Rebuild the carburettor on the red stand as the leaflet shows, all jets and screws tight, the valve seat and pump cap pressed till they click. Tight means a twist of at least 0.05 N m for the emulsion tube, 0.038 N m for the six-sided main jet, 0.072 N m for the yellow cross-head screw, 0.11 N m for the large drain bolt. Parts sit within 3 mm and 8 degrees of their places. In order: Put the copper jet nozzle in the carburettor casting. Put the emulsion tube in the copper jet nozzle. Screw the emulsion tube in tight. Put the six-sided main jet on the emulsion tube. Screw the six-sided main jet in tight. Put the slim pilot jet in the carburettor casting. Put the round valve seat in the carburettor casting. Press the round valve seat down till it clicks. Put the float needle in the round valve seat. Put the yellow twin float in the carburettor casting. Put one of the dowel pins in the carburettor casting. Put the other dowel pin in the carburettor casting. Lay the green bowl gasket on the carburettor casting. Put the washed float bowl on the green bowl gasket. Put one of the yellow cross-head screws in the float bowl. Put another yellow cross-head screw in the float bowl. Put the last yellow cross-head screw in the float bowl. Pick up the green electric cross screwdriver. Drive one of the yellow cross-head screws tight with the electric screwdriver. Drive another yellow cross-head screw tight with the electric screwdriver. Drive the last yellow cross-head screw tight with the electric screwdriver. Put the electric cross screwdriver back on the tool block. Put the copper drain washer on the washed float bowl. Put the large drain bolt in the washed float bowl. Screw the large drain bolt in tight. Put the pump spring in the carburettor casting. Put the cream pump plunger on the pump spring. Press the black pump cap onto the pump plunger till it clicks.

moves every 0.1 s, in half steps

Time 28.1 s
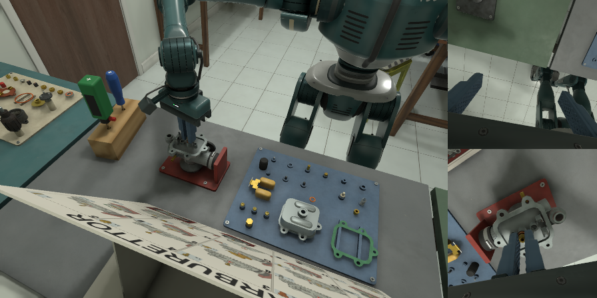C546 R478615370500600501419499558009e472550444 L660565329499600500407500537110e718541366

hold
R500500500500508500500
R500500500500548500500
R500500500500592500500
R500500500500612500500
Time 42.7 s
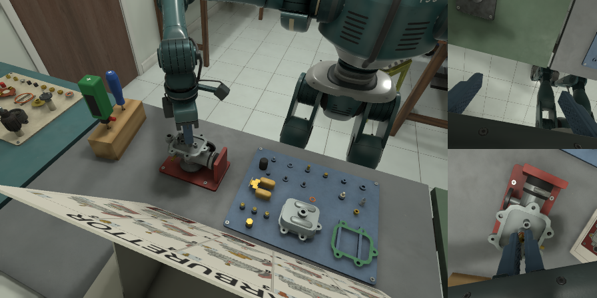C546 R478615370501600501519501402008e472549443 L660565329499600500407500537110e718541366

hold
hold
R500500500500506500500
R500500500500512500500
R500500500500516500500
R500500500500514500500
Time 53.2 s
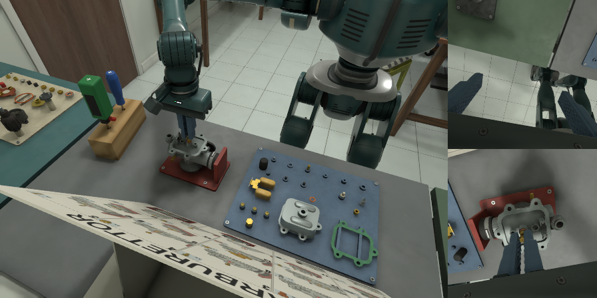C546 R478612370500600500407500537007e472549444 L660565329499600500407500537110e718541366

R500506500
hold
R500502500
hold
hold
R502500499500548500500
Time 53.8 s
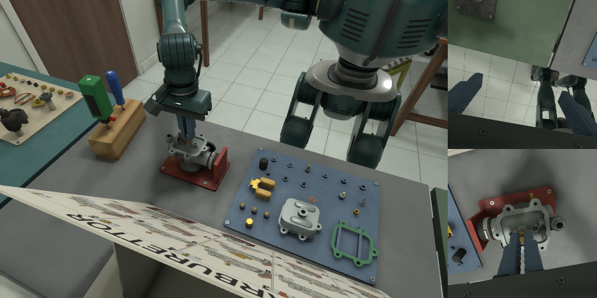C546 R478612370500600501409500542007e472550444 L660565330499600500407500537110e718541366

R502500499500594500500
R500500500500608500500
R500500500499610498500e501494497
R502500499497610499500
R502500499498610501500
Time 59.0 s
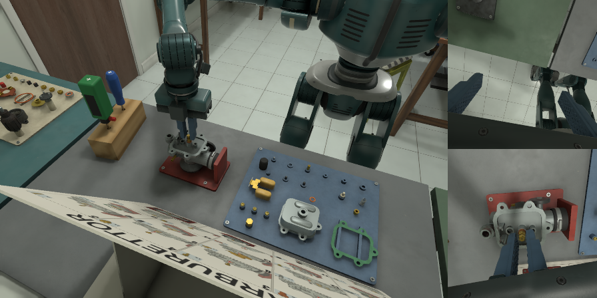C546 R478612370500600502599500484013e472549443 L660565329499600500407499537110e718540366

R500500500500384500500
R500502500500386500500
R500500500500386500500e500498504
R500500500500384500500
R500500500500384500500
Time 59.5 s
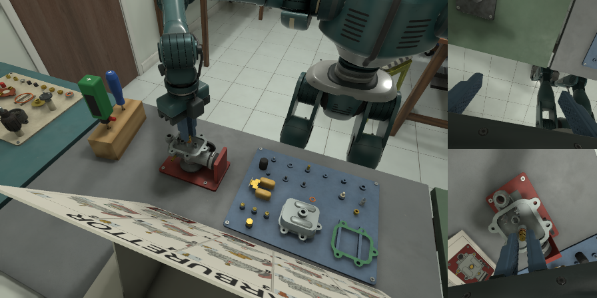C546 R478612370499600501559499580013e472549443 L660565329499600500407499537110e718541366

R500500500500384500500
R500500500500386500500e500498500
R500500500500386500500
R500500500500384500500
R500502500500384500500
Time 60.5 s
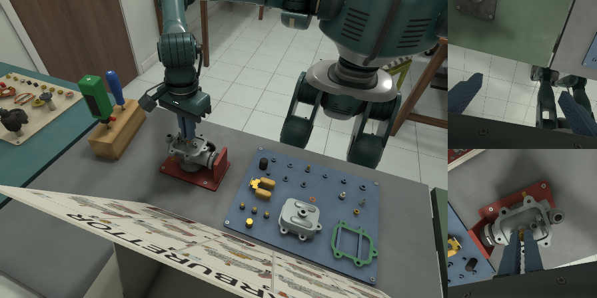C546 R478612370500600500417500556007e472550444 L660565329499600500407500537110e718540366

R502500499500548500500
R502500499500592500500
R502500499500612500500e501494497
R502500499499614498500
R502500499499614498500
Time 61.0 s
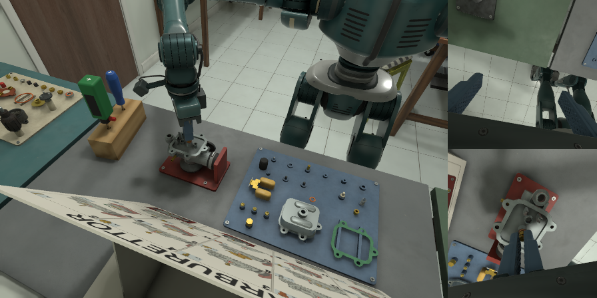C546 R478612370499600501481499598007e472549444 L660565329499600500407500537110e718540366

R502500499500616500500
R502500499500616500500e501496497
R502500499499616498500
R502500499500614500500
R502500499500616500500
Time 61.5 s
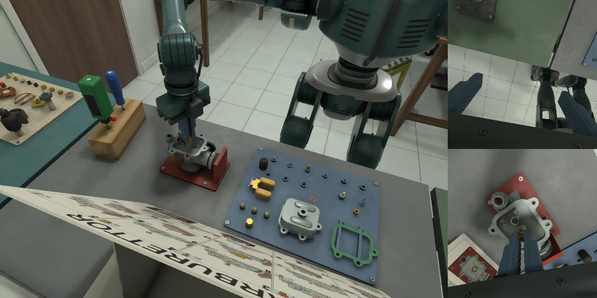C546 R478613370499600502579499561007e472549443 L660565330499600500407500537110e718541366

R502500499500614500500e501494497
R502500499500616500500
R502500499500616500500
R502500499497616499500
R502500499498614501500e500494504
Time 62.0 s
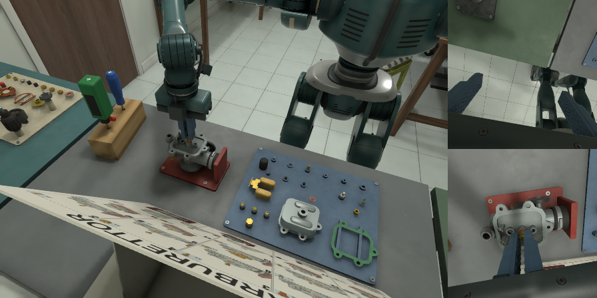C546 R478613370500600502591501458007e472549443 L660565329499600500407500537110e718541366

R502500499500614500500
R502500499500616500500
R502500499499614498500
R502500499499614498500e501496497
R502500499500616500500
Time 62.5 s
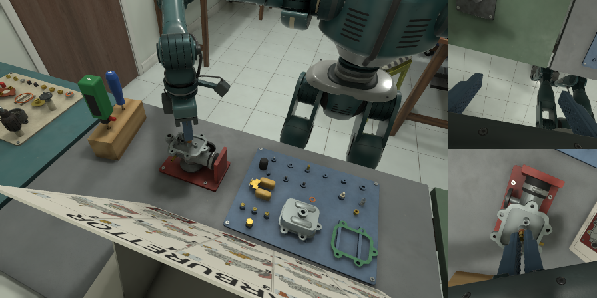C546 R478613370501600501506501400007e472548444 L660565330499600500407500537110e718541366

R502500499500616500500
R502500499499616498500
R502500499499614498500e500498500
R502500499500608500500
R502500499500568500500
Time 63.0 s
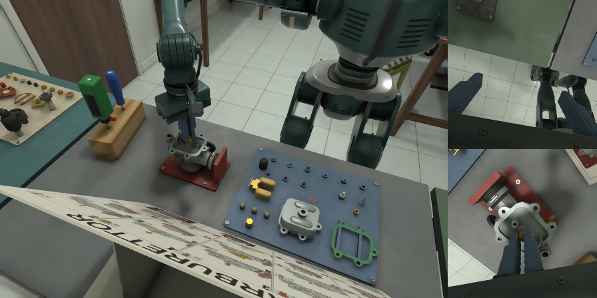C546 R478613370500600501415501448007e472548444 L660565330499600500407500537110e718540366

R502500499500522500500
hold
hold
R502500499499500498510
R502500499499500498506
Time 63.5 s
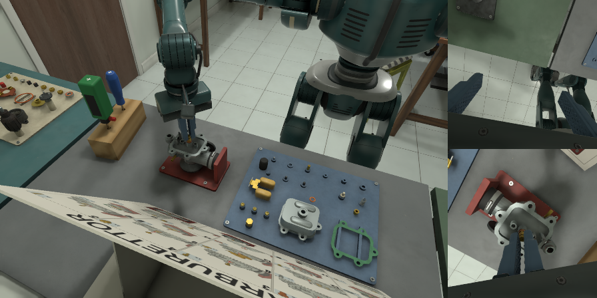C546 R478613370501600500410501457011e472548444 L660565330499600500407500537110e718540366

R500500500500498500500
hold
R498500501500492500500
R500500500500452500500
R500500500500408500500e501496497
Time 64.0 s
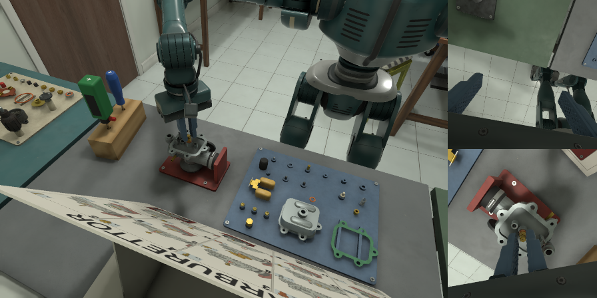C546 R478613370501600500418501443013e472548444 L660565329499600500407499537110e718540366

R500500500500388500500
R500498500500386500500
R498500501501386502500
R498500501498386501500
R500500500500384500500e500498500
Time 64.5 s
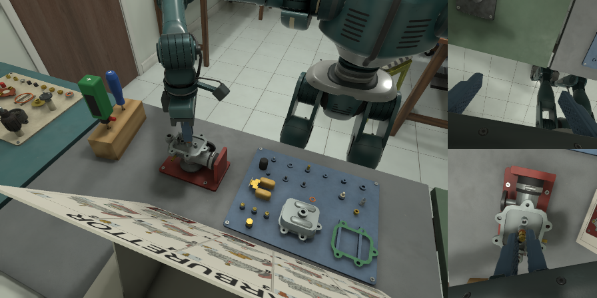C546 R478612370501600501510501401013e472549444 L660565329499600500407499537110e718541366

R500500500500384500500
R501500497500386500500
R500502500500384500500
R500500500500384500500e500500500
R498500501500384500500
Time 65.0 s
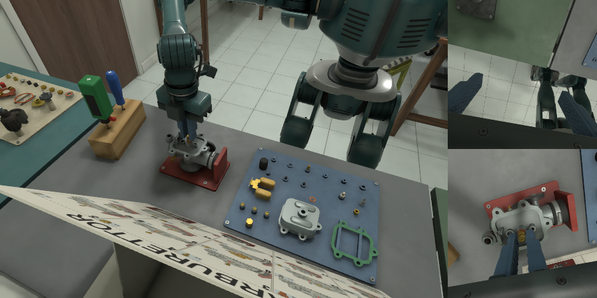C546 R478613370500600502593501463013e472549443 L660565329499600500407500537110e718540366

R500500500500384500500
R500500500500384500500e500498504
R500500500500384500500
R500498500500386500500
R500500500500386500500
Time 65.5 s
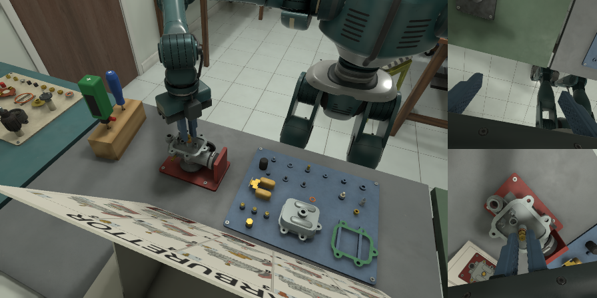C546 R478612370499600501575500566013e472549443 L660565329499600500407499537110e718541366

R500500500500386500500e500500500
R500500500500386500500
R500500500500384500500
R500502500500384500500
R500500500500384500500e500498500
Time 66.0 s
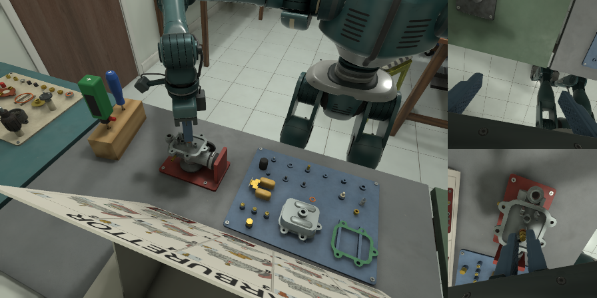C546 R478613370500600500476500597013e472550444 L660565329499600500407500537110e718541366

R500500500500384500500
R500500500500394500487
R500500500500432500500
hold
hold
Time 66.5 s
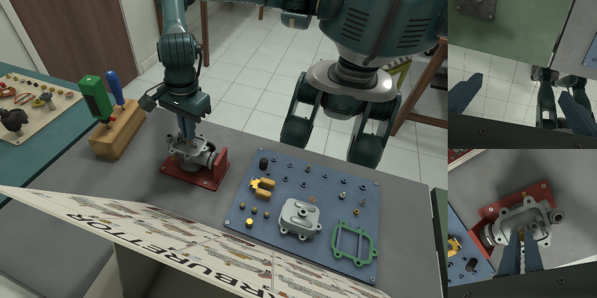C546 R478613370500600500417500556007e472550444 L660565330499600500407500537110e718540366

R502500499500508500500
R502500499500548500500
R502500499500592500500e501494497
R502500499500612500500
R502500499500614500500
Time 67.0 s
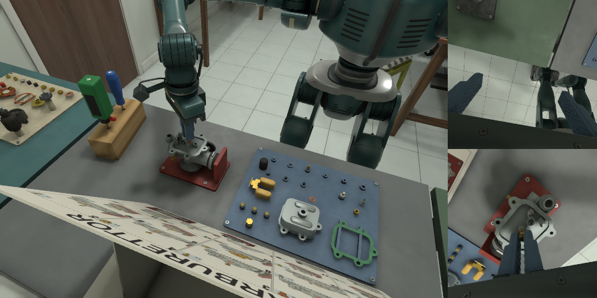C546 R478613370499600501461499592007e472549444 L660565330499600500407500537110e718541366

R502500499499616498500
R502500499499616498500e501494497
R502500499500616500500
R502500499500616500500
R502500499500616500500
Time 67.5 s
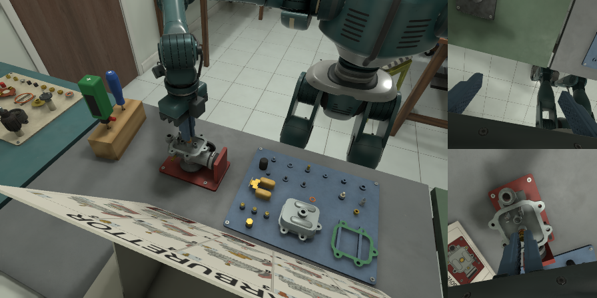C546 R478613370499600502564499577007e472549443 L660565329499600500407500537110e718541366

R502500499500614500500
R502500499498614501500e501494497
R502500499498616501500
R502500499499616498500
R501500497499614498500
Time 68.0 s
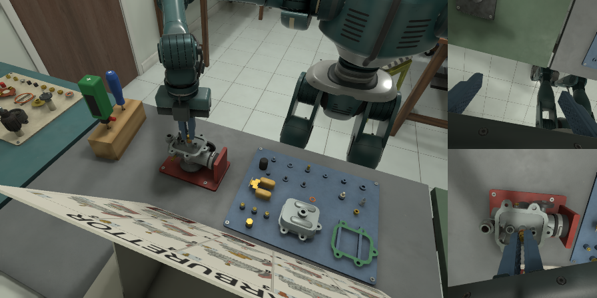C546 R478613370500600502598500479007e472549443 L660565329499600500407500537110e718541366

R501500497500614500500e500498500
R501500497500614500500
R502500499500618500500
R502500499500616500500e501492502
R500500500500614500500
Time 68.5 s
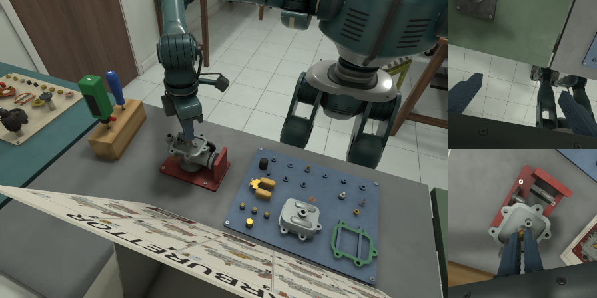C546 R478613370501600502526501404007e472548443 L660565330499600500407500537110e718541366

R499500498500614500500
R500500500500616500500
R500500500500616500500
R500500500500614500500e501494497
R500500500500606500500
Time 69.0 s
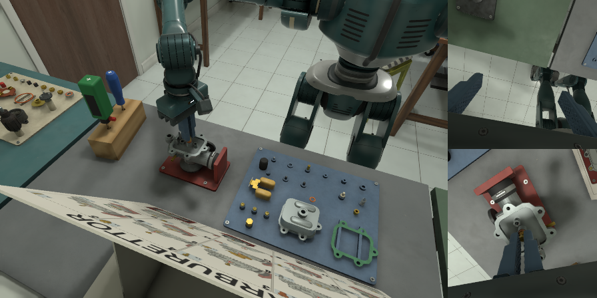C546 R478613370501600501427501432007e472548444 L660565329499600500407500537110e718541366

R502500499500566500500
R502500499500524500500
hold
hold
R500500500500500500510
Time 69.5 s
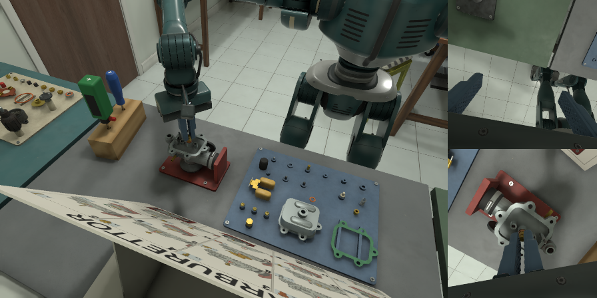C546 R478613370500600501410501457007e472547444 L660565329499600500407500537110e718541366

R500500500500500500506
hold
R500500500
R500500500500492500500
R500500500500452500500
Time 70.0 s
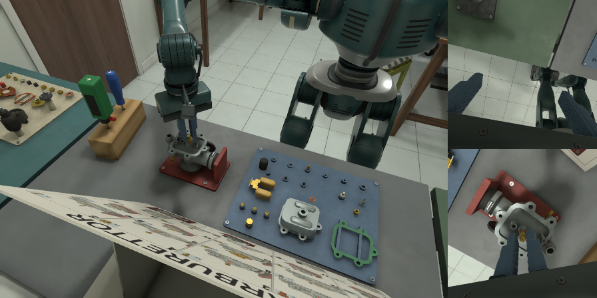C546 R478613370500600501411501455013e472547444 L660565329499600500407500537110e718541366

R500500500500412500500
R500500500500392500500
R500500500500390500500e500498500
R500500500500390500500
R500500500500388500500
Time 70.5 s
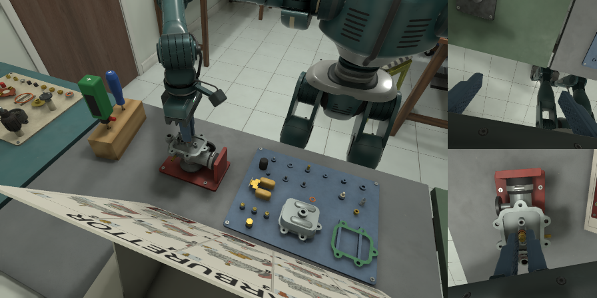C546 R478613370501600501485501401013e472548443 L660565329499600500407500537110e718540366

R500500500500390500500
R500500500500390500500
R500500500500390500500e501496497
R500500500500388500500
R500498500500390500500
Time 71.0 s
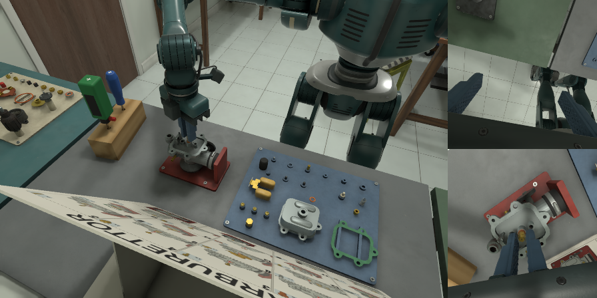C546 R478613370500600502578501438013e472548443 L660565329499600500407499537110e718541366

R498500501500390500500
R498500501500390500500
R500500500500388500500e500498500
R500502500500390500500
R500500500500390500500
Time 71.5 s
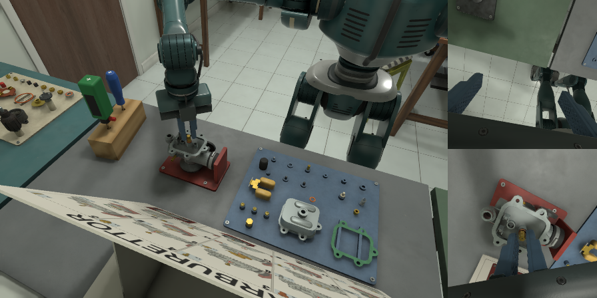C546 R478613370500600502593500537013e472549443 L660565329499600500407500537110e718540366

R500500500500390500500
R500500500500390500500e500498504
R500500500500390500500
R502500499500396500487
R500500500500436500500
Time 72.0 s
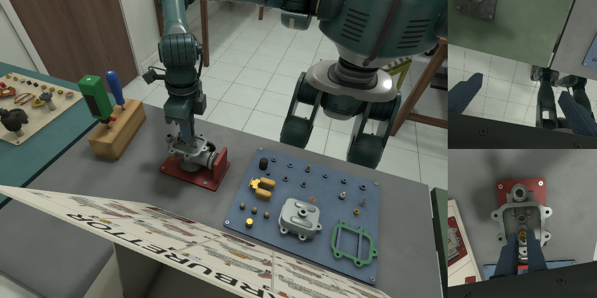C546 R478613370499600501518499598009e472550444 L660565329499600500407499537110e718541366

R500500500500476500500
hold
R499500498500508500500
R499500498500548500500
R499500498500590500500e501494497
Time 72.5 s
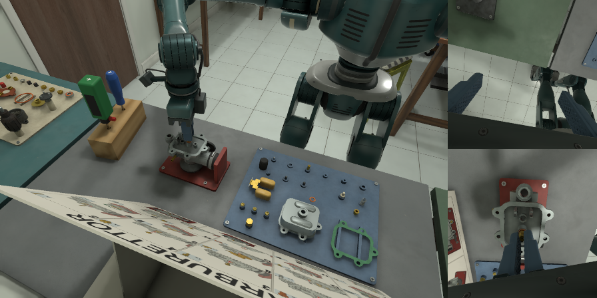C546 R478613370500600501522499597007e472550444 L660565330499600500407500537110e718541366

R499500498500606500500
R500500500500610500500
R500500500500610500500
R500500500500612500500e500496500
R500500500500612500500
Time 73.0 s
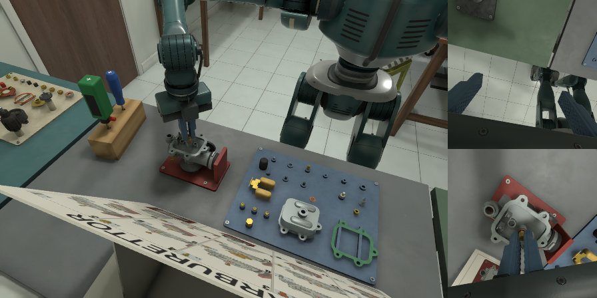C546 R478613370500600502595500532007e472549443 L660565329499600500407500537110e718540366

R500500500500612500500
R500500500500610500500
R501500502500606500500e501492502
R501500502500586500500
R503500501500562500500
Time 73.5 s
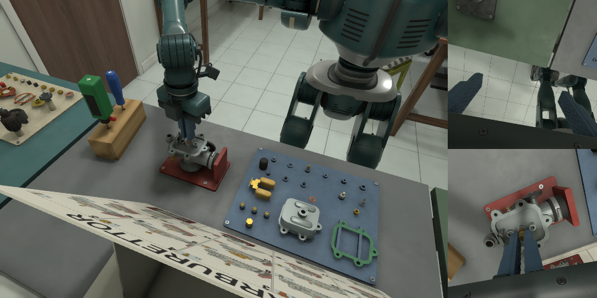C546 R478613370500600501580501440007e472548443 L660565329499600500407499537110e718541366

R503500501500552500500
R503500501500550500500
R503500501502550499500
R503500501501550497500
R503500501499550498500
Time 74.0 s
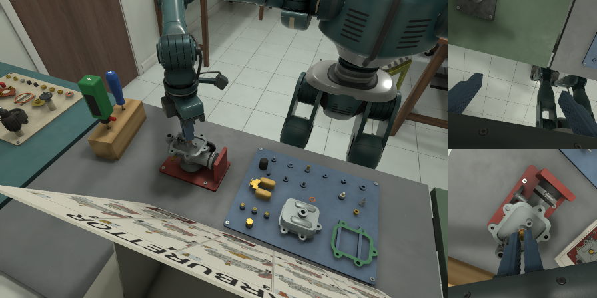C546 R477613370500600501542501409007e472548443 L660565329499600500407500537110e718541366

R502500499500548500500
R502500499500536500500
R502500499500524500500
R500500500500494500500
hold
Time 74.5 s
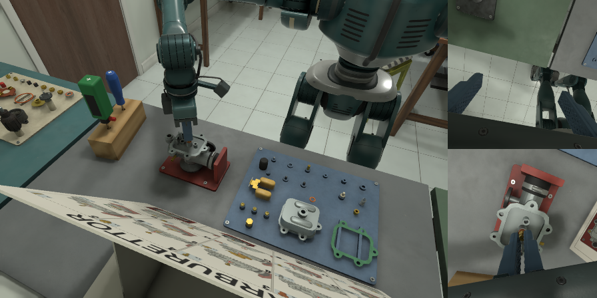C546 R477613370500600501519501402007e472549443 L660565329499600500407500537110e718541366

hold
hold
hold
R500500500500504500500
R500500500500510500500
R500500500500512500500
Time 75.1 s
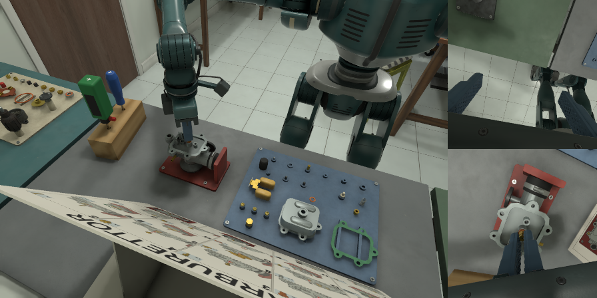C546 R477613370500600501518501402007e472549444 L660565329499600500407500537110e718541366

R500500500500512500500
hold
hold
R500500500500500500510
R500500500500500500506
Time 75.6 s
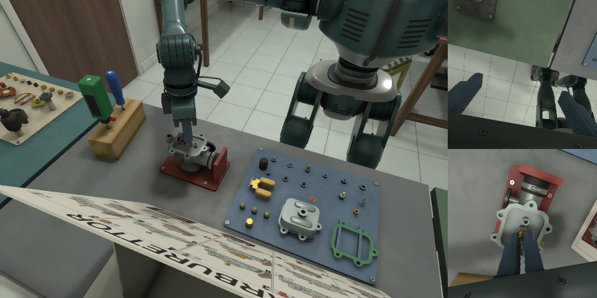C546 R477613370500600501513501401012e472549444 L660565329499600500407500537110e718541366

hold
hold
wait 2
R502480499
R511464499500496500503
R543470496500468500500
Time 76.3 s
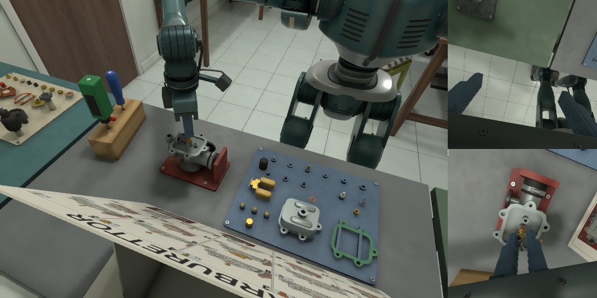C546 R480608370500600501517501401016e472548444 L660565329499600500407500537110e718541366

R575488493500438500500
R595502492501424502500
R602510492500418500500e507488465
R604516491500416500500
R605518491500416500500
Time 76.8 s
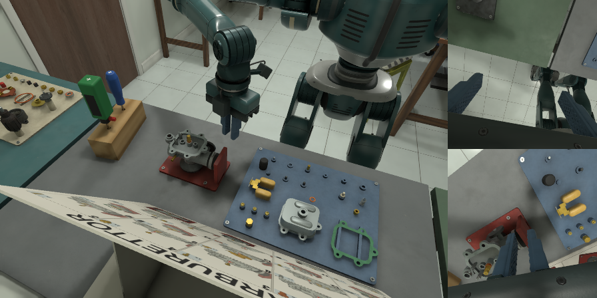C546 R506610368499600501580502440016e474546435 L660565330499600500407500537110e718541366

R605522491500416500500
R601526491499416498500
R601530491501416497500
R601530491502416499500e532504423
R603528490500416500500e537500423
